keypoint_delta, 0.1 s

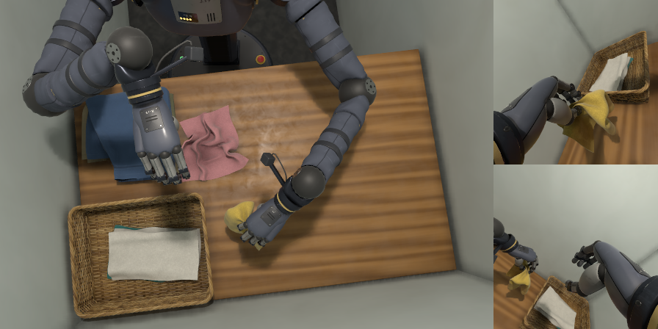R -126 687 69, 14 87 -48, 24 -50 -83, 40, tips 15 19 124, 21 74 126, 4 74 126, -12 75 122, -27 76 109. L 10 937 -68, -24 94 -24, 67 34 66, 7, tips 14 -40 123, 27 -61 125, 5 -64 126, -13 -57 121, -28 -57 109. Base. Camera 1169, 0 100 10, 100 0 0

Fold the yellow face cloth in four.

R500500500501498496499502504t500499500i500500500m500500500l501500500 L500500500496497496505502505t507462477i492523490m500516493r501506497l500500500 B500500500
